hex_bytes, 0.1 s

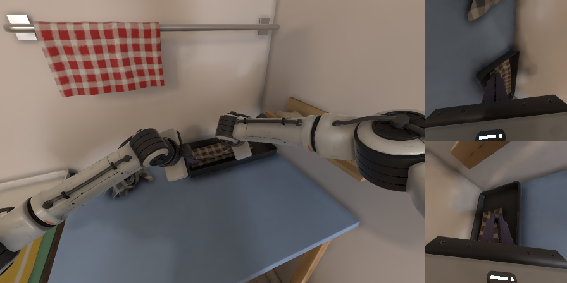R 119 388 593, 30 65 70, 29 64 -71, 11. L -69 387 497, 22 68 70, -29 -64 71, 2. Base. Head 0 32. Camera 427, 0 53 85, 100 0 0

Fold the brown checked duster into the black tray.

804800803817809809CC67F380280080A80B805DE1800800800800800
